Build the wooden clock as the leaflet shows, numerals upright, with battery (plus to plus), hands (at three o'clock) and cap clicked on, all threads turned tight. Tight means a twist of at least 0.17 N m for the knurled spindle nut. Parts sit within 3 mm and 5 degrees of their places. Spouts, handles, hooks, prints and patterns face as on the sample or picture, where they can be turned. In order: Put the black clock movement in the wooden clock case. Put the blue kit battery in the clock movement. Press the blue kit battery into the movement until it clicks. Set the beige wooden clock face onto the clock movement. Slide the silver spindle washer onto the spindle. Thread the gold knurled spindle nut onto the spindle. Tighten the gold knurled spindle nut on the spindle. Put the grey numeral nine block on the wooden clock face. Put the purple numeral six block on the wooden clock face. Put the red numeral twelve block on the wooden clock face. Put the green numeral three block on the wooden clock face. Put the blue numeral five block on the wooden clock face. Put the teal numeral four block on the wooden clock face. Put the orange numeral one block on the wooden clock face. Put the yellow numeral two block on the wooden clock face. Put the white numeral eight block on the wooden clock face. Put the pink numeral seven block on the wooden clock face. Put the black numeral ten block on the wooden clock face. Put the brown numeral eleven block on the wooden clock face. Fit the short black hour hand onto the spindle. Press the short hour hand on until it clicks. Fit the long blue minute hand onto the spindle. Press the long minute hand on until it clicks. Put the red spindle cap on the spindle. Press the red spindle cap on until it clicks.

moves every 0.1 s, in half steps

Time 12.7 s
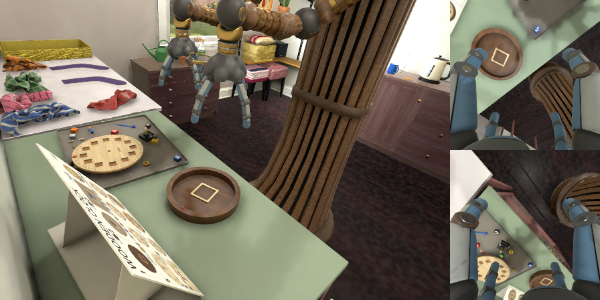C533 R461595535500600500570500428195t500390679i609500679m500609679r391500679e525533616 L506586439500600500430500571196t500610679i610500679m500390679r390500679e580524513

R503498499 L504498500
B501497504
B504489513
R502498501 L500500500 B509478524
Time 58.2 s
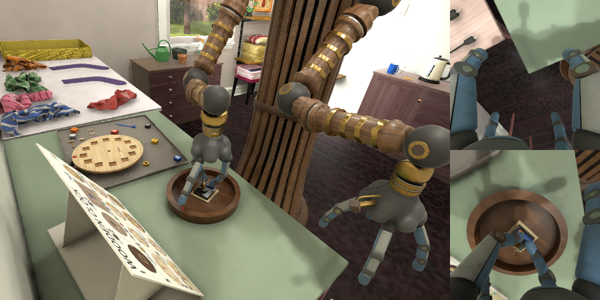C533 R500638412500600500586500449009t500485679i641500661m500514679r359500661e479589512 L603626349500600500413500550196t500610679i610500679m500390679r390500679e564573445

R502508501m500501500
R502510501
R502514501t500501500
R500516503m500503502
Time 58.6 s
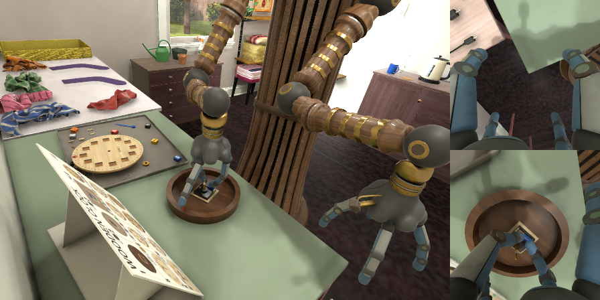C533 R500640412500600500586500449009t500485679i641500661m500514678r359500661e480590513 L603625350500600500413500550196t500610679i610500679m500390679r390500679e564573445

R499518502t500501501m501504503
R502518501m500504503
R502522501t500498502
R502526501t500496502m500504503
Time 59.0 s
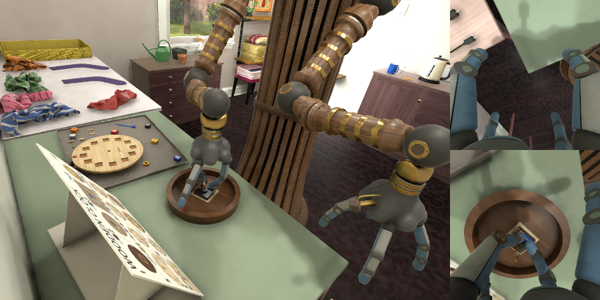C533 R500641412500600499586500449008t500487679i641500661m500515679r359500661e480590513 L603625350500600500413500550196t500610679i610500679m500390679r390500679e564573444

hold
R502526504
hold
hold
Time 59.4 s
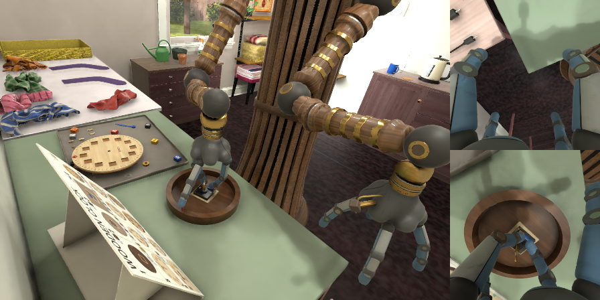C533 R500641412500600499586500449008t500487679i641500661m500514679r359500661e480590513 L603626350500600500413500550196t500610679i610500679m500390679r390500679e564573444

hold
hold
R502516504
R502506504
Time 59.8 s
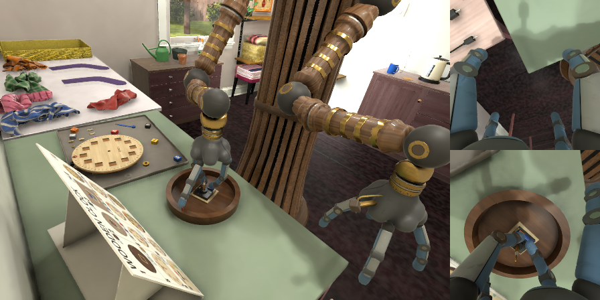C533 R500640412500600499586500449008t500486679i641500661m500514679r359500661e480590513 L603626350500600500413500550196t500610679i610500679m500390679r390500679e564573444

R502498504
R501488506t500498500m500502500
R502480504m500502499
R500476503
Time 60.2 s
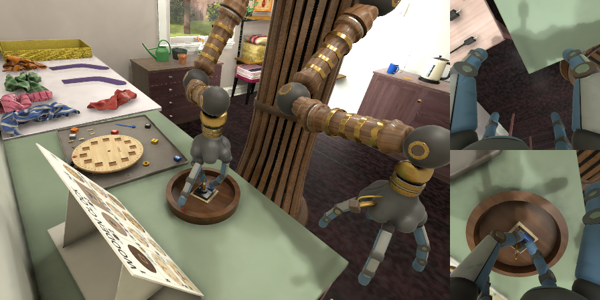C533 R500638412500600500586500449012t500484679i641500661m500516679r359500661e479590512 L603626349500600500413500550196t500610679i610500679m500390679r390500679e564573444

R500484503t500501500m500499500
Rt500501500
hold
hold
hold
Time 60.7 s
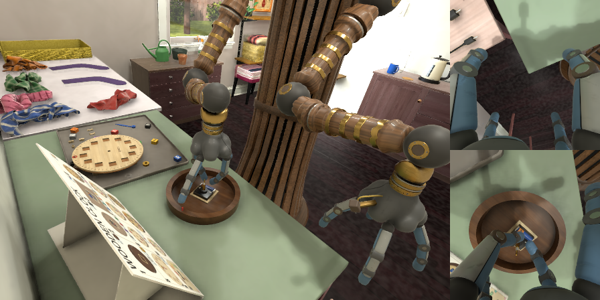C533 R500636412500600500586500449010t500485679i641500661m500515679r359500661e479589512 L603626349500600500413500550196t500610679i610500679m500390679r390500679e564573445

hold
hold
R502492501
R499484502
R488468506500502500500
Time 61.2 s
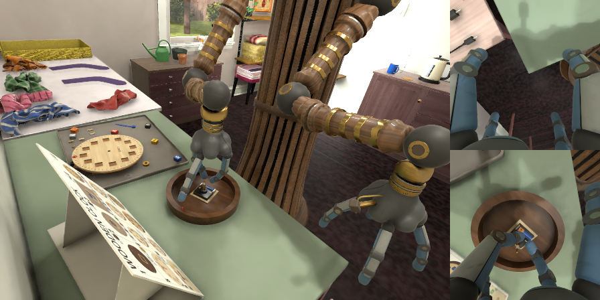C533 R500634412500600500586500449010t500485679i641500661m500515679r359500661e479589512 L603626349500600500413500550196t500610679i610500679m500390679r390500679e564573445

R472456513500506500500
R443462524500510500500
R413476534500514500500e469498529
R391488542501518498500e466498540
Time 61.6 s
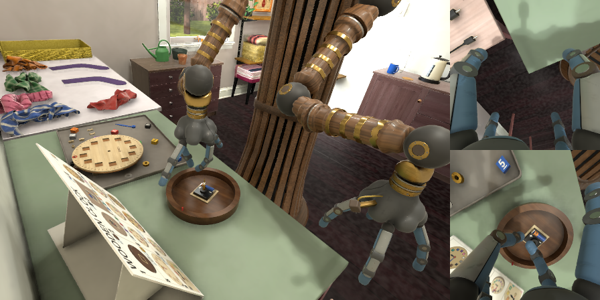C533 R485627418500600499581499442010t500485679i641500661m500515679r359500661e474588516 L603626349500600500413500550196t500610679i610500679m500390679r390500679e564573445

R380496546501520498500
R376500548502520501500
R376500548502520501500
R376498548502522501500
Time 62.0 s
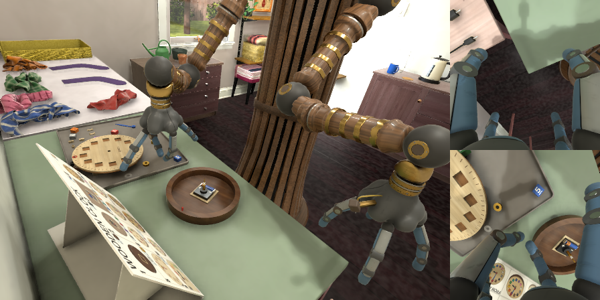C533 R456627428501600500571499429010t500485679i641500661m500515679r359500661e469589526 L603625350500600500413500550196t500610679i610500679m500390679r390500679e564573444

R376498548500522503500
R376502548500520503500e463486527
R378504547502520501500e460480525
R378506547500520500500e462478519
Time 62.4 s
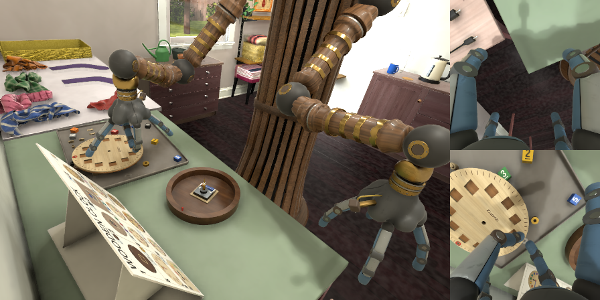C533 R428628439501600500559499419010t500485679i641500661m500515679r359500661e462586533 L603625350500600500413500550196t500610679i610500679m500390679r390500679e564573444

R383508546499520502500e465478519
R400508541500518503500
R420504531500514503500
R451502520500508503500
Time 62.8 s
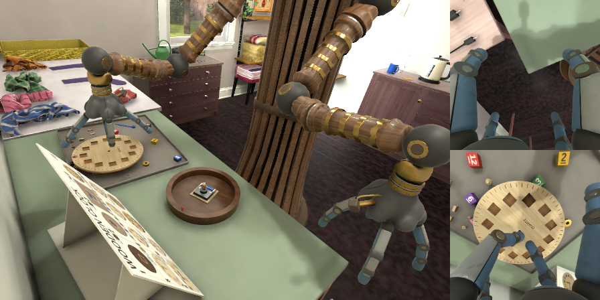C533 R407630447501600500548499412010t500485679i641500661m500515679r359500661e456582537 L603625350500600500413500550196t500610679i610500679m500390679r390500679e564573445

R477500510500504503500
hold
hold
hold
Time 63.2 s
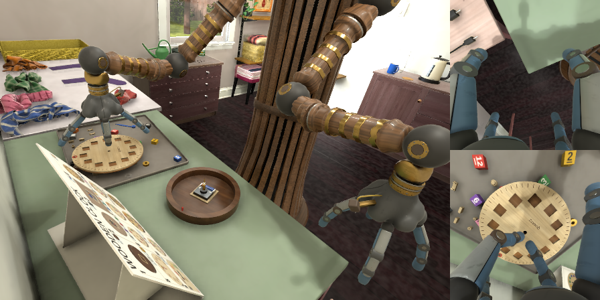C533 R405630448500600500547500412010t500485679i641500661m500515679r359500661e455582537 L603625350500600500413500550196t500610679i610500679m500390679r390500679e564573445

hold
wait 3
R506496499
hold
hold
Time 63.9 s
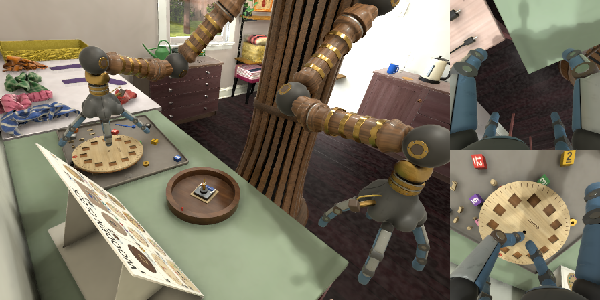C533 R406630448500600500547500412010t500485679i641500661m500515679r359500661e455582537 L603625350500600500413500550196t500610679i610500679m500390679r390500679e564573445

hold
Rt500495502i499500501m500505502r501500501
Rt500472508i491500506m500528507r509500506
Rt500443509i480500513m500559509r520500513
Rt500425501i473500515m500577501r527500515
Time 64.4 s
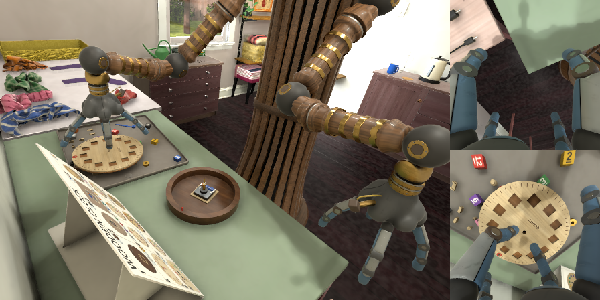C533 R406630448500600500547500412064t500457687i633500667m500540687r367500667e455582537 L603625350500600500413500550196t500610679i610500679m500390679r390500679e564573445

Rt500439495i477500512m500569493r523500512
Rt500459490i486500506m500543490
Rt500480493
hold
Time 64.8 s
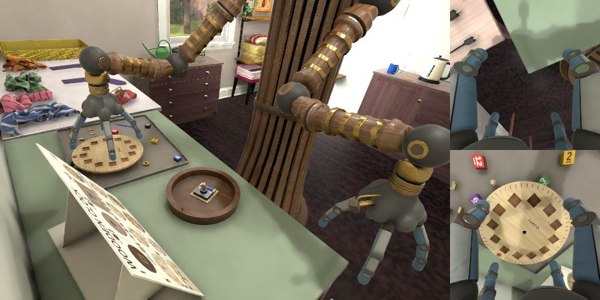C533 R406630448500600500547500412195t500391680i610500679m500607680r389500679e455582537 L603625350500600500413500550196t500610679i610500679m500390679r390500679e564573445

hold
Rt500501500
Rt500504500i499500500m500499500r502500500
R502502501t500511500i493500500m500494500r507500500
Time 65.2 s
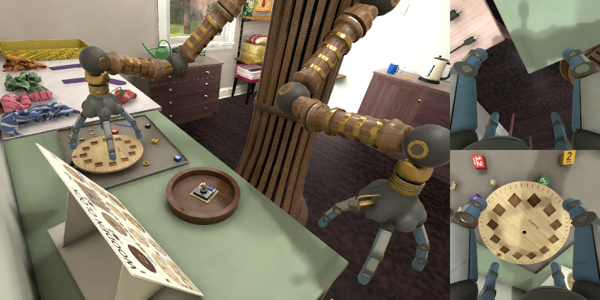C533 R406630448500600500547500412195t500390679i609500679m500609679r390500679e455582537 L603625350500600500413500550196t500610679i610500679m500390679r390500679e564573445

R502506501t500512500i488500500m500488500r512500500
R502514501t500511500i489500500m500489500r511500500
R502522501t500507500i489500499m500489499r511500499
R502526501t500505500i489500500m500489500r511500500
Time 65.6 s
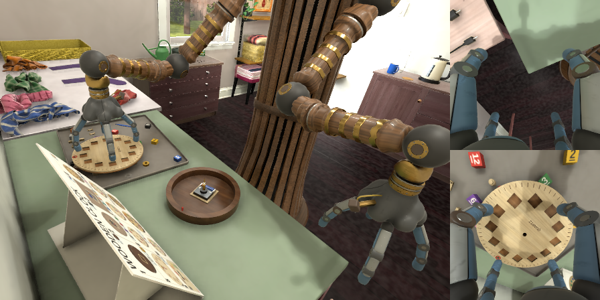C533 R405634448500600500547500412171t500405679i595500679m500595679r404500679e456582537 L603625350500600500413500550196t500610679i610500679m500390679r390500679e564573445

R502524501t500504500i489500500m500489500r511500500
R502518501t500506500i488500500m500488500r512500500
R503510500t500507500i488500500m500488500r511500500
R503504500t500508500i495500500m500495500r504500500
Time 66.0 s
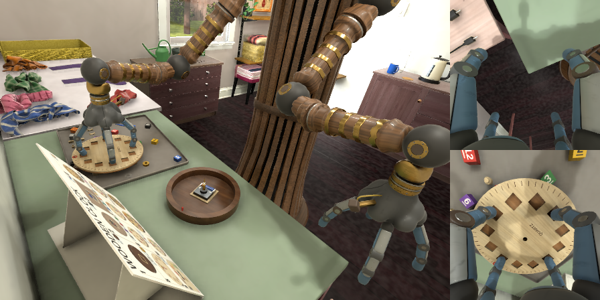C533 R405638448500600500547500412150t500412679i581500679m500581679r419500679e457583537 L603625350500600500413500550196t500610679i610500679m500390679r390500679e564573445

Rt500509500i496500500m500496500r505500500
Rt500509500
Rt500500501i492500500m500492500r507500500
Rt500502501i488500500m500488500r512500500
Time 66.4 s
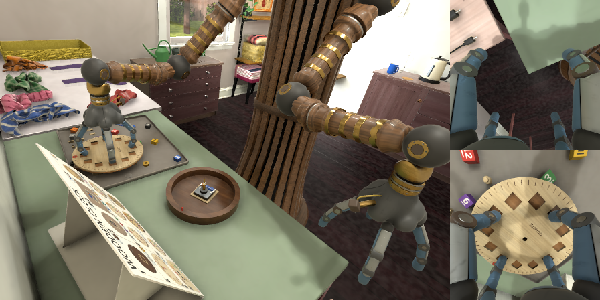C533 R405639448500600500547500412137t500421679i577500679m500577679r422500679e457583537 L603625350500600500413500550196t500610679i610500679m500390679r390500679e564573445

Rt500504500i486500499m500486499r513500499
Rt500508499i486500499m500486499r514500499
Rt500507499i486501499m500486499r514500499
Rt500506500i484501499m500486499r515501499
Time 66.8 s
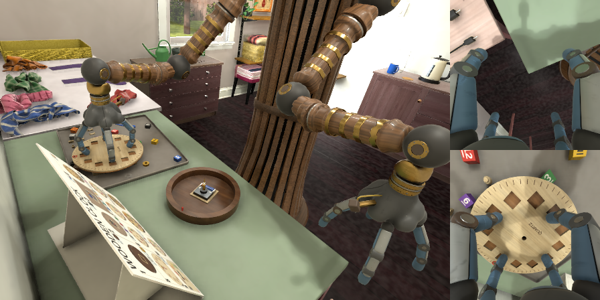C533 R405638447500600500547500412124t500426679i572498679m500570679r427498679e457583537 L603625350500600500413500550196t500610679i610500679m500390679r390500679e564573445

Rt500504500i483502498m500485498r517502498
Rt500504500i482502498m500484498r518502498
Rt500505500i480503498m500483498r519502498
Rt500506499i479503497m500482497r521503497
Rt500507499i478503497m500480497r522503497
Rt500508499i476503497m500479497r524503497
R503496502t500509499i475503496m500478496r525503496
R504490501500500500500t500510499i474503496m500476496r526503496
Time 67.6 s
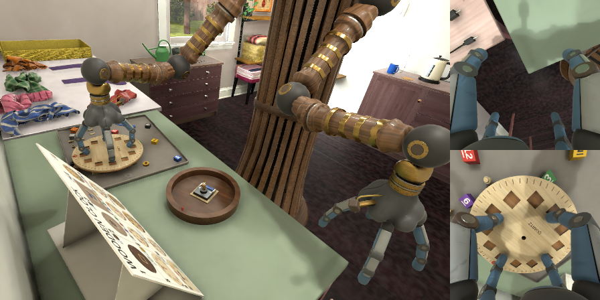C533 R405638448500600500547500412122t500428679i572497679m500570679r427498679e457583538 L603625350500600500413500550196t500610679i610500679m500390679r390500679e564573445

R508470499t500511499i472503496m500475496r527502496
R516448495500498500500i471503495m500474495r529502495
R537434485500494500500t500513499i470503495m500473495r530503495
R558428474500490500500i468503494m500471494r531503494
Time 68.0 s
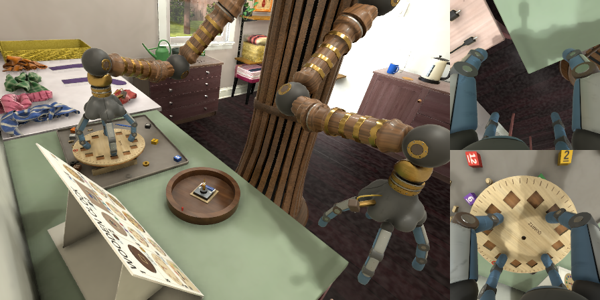C533 R409629446500600499549499413122t500428679i572497679m500570679r427497679e456583537 L603625350500600500413500550196t500610679i610500679m500390679r390500679e564573445

R578438465500486500500t500514498i467503494m500470494r533503494
R593454459500484500500t500515498i466503493m500469493r534503494e502496471
R600474456501484498500t500516498i465503493m500468493r535503493
R599488458501484498500t500517498i463503493m500466493r536503493
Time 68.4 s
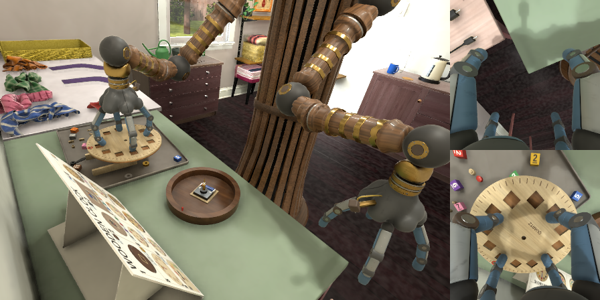C533 R428619437500600500558500419122t500428679i572497679m500570679r427498679e458583532 L603625350500600500413500550196t500610679i610500679m500390679r390500679e564573445

R599496458500482500500t500518497i462503492m500465492r538502492e508498471
R599496458500482500500t500519497i461503491m500464491r539502491e484482478
R599496458500482500500t500520497i460503491m500463491r540503491e464466477
R599498458498484499500t500521497i458503490m500461490r541503491e457456471
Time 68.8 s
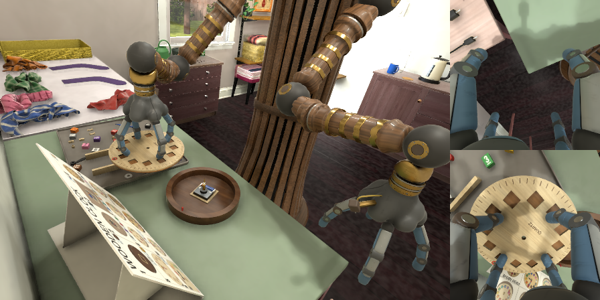C533 R450619427499600500569501428122t500428679i572497679m500570679r427498679e456580526 L603625350500600500413500550196t500610679i610500679m500390679r390500679e564573445

R599498458500484497500e455448463
R599498458500482497500e457440451
R599502458500482497500e473448443
R598506459500484497500e502472438
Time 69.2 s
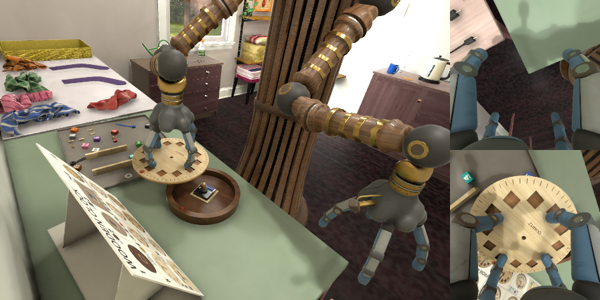C533 R472620417499600500578501437122t500428679i572497679m500570679r427498679e448569517 L603625350500600500413500550196t500610679i610500679m500390679r390500679e564573445

R596512458498484499500e525492438
R596516458498484499500e534498440
R583516466498486499500e532498446
R564514474498488499500e528498458
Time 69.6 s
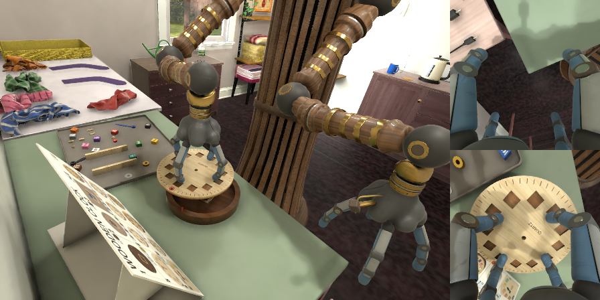C533 R492624408500600501585501447122t500428679i572497679m500570679r427498679e454568504 L603626349500600500413500550196t500610679i610500679m500390679r390500679e564573445

R541508484498492499500e518498474
R521502493
R507498501
hold
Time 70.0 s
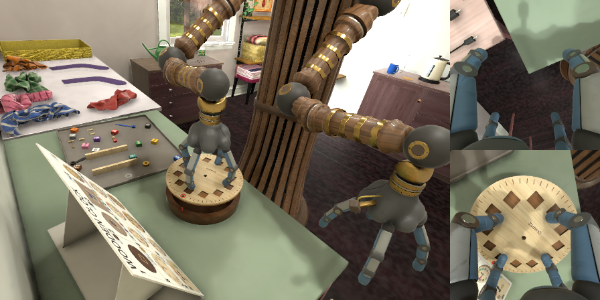C533 R498625406500600500587500450122t500428679i572497679m500570679r427498679e457568500 L603626349500600500413500550196t500610679i610500679m500390679r390500679e564573445

hold
hold
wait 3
R499496502
hold
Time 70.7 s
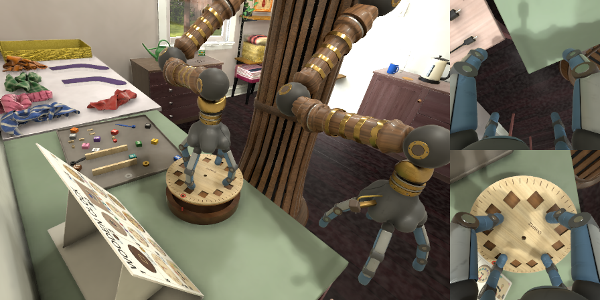C533 R498625406500600500587500450122t500428679i572497679m500570679r427498679e457568501 L603626349500600500413500550196t500610679i610500679m500390679r390500679e564573445

hold
R500498503
hold
R500500503
R502506501
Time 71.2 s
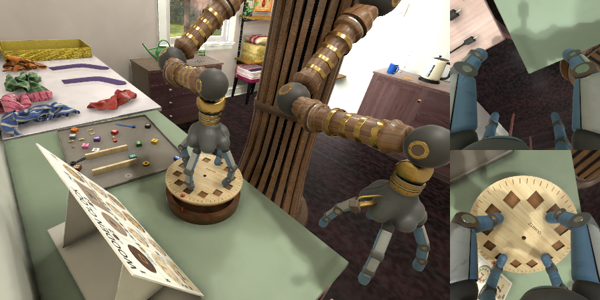C533 R498626406500600500587500450122t500428679i572497679m500570679r427498679e457568501 L603626349500600500413500550196t500610679i610500679m500390679r390500679e564573445

R502514501
R500524503
R500530503
R500530503
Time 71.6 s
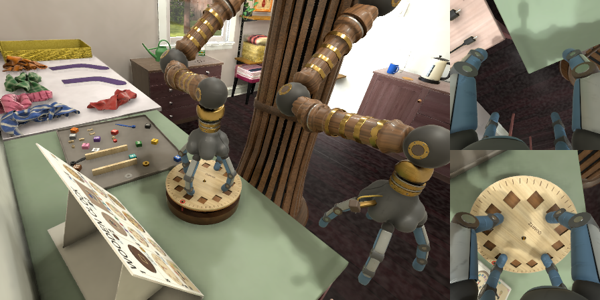C533 R498632406500600500587500450122t500428679i572497679m500570679r427498679e458570502 L603626349500600500413500550196t500610679i610500679m500390679r390500679e564573445

R502524501
R502518501
R500510503
hold
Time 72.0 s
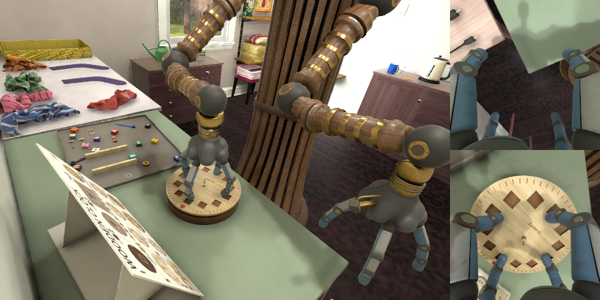C533 R498636406500600500587500450122t500428679i572497679m500570679r427498679e460572503 L603626349500600500413500550196t500610679i610500679m500390679r390500679e564573445

hold
hold
R502500501
R502502501
R502504501
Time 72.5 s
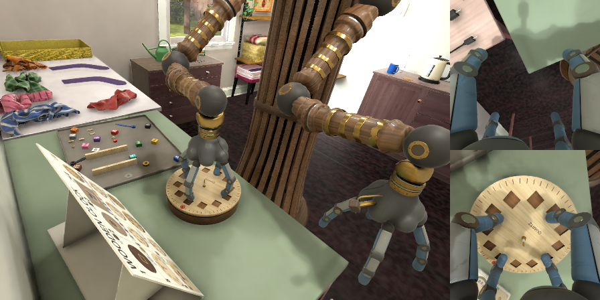C533 R498637406500600500587500450122t500428679i572497679m500570679r427498679e460572503 L603626349500600500413500550196t500610679i610500679m500390679r390500679e564573445

R500504503
R500500503
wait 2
Rt500519497i462503492m500465492r538502492
Rt500510499i478503497m500481497r522502497
Rt500499500i497503500m500500499r503502500
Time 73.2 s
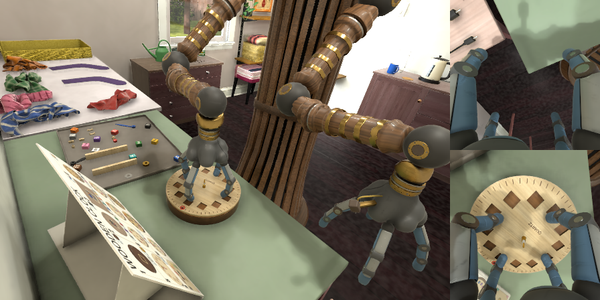C533 R498637406500600500587500450122t500428679i572498679m500570679r427498679e460572503 L603626349500600500413500550196t500610679i610500679m500390679r390500679e564573445

R500494503t500496500i504502500m500507500r497502500
R502486501t500495500i505503500m500508500r496503500
R502478501i506502500r495502500
R502476501i503501500m500503500r498501500
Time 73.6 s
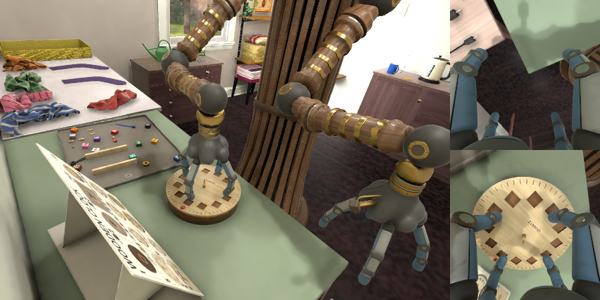C533 R498634406500600500587500450134t500423679i577501679m500577679r423500679e459571503 L603626349500600500413500550196t500610679i610500679m500390679r390500679e564573445

R499478502
R500486503i500499500m500499500
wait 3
Rt500499500i503500500m500502500r497500500
Rt500490502i521500500m500510502r485500500
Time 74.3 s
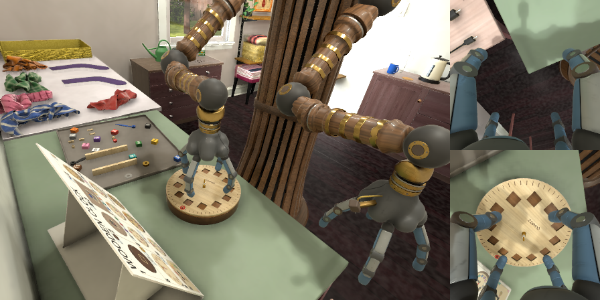C533 R498632406500600500587500450134t500423679i577500679m500577679r423500679e459571502 L603626349500600500413500550196t500610679i610500679m500390679r390500679e564573445

Rt500483503i541500495m500522502r455500494
Rt500473500i549500489m500528500r447500488
Rt500478498i540500485m500523498r455500483
Ri525500487r474500485
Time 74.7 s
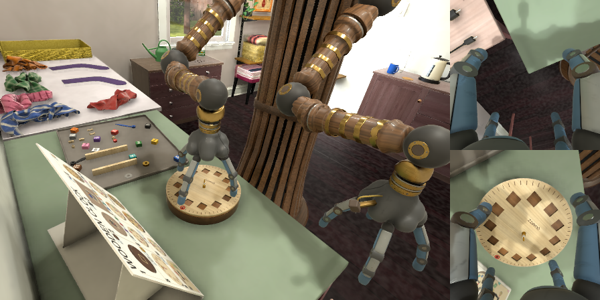C533 R498632406500600500587500450189t500396680i628500670m500605680r369500669e459571502 L603626349500600500413500550196t500610679i610500679m500390679r390500679e564573445

Rt500494499i515500490r485500488
Ri511500491
hold
R499494502t500509500m500495500
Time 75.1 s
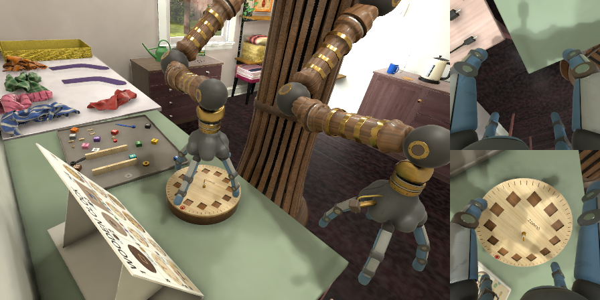C533 R498632406500600500587500450195t500390679i643500661m500610679r359500662e459571502 L603626349500600500413500550196t500610679i610500679m500390679r390500679e564573445

R496488502500502500500t500512500m500489500
R488486506500510500500t500511500m500489500e490492500
R474488510500518500500t500508499m500490499e489496507
R460490512500526500500t500506499m500490499
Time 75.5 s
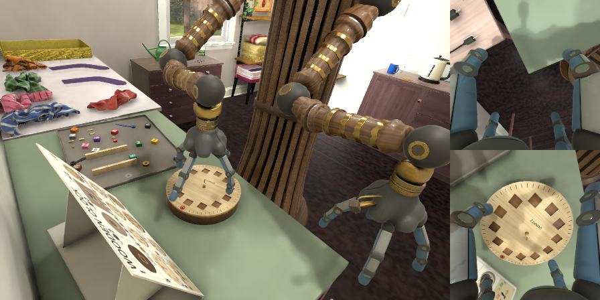C533 R495630407500600500583500444173t500404679i642500662m500597679r360500662e457570503 L603626349500600500413500550196t500610679i610500679m500390679r390500679e564573445

R451496515500536500500t500505500m500489500
R446500517500540500500t500506500m500488500
R442498516500540500500t500507500m500488500
R442498519500540500500t500508500m500488500
